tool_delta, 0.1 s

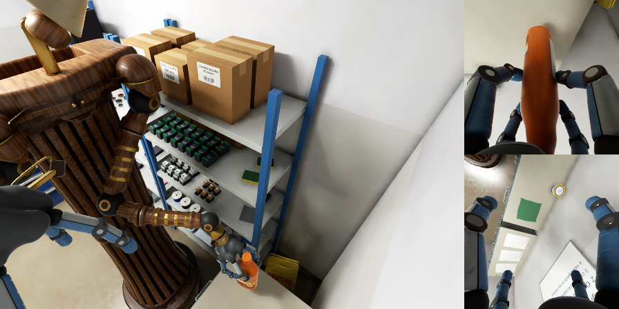R -268 392 128, 23 96 -17, 49 -27 -83, 195, tips 0 -110 179, 109 0 179, 0 109 179, -109 0 179. L 58 1069 415, 54 76 -36, -5 46 89, 67, tips 0 44 178, 51 -2 179, 4 -43 178, -49 4 178. Camera 1265, 0 68 73, 100 0 0

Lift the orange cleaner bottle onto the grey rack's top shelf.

R500500500i500500500 L487488479500500500485t500473488i455509478m490535482r540489481
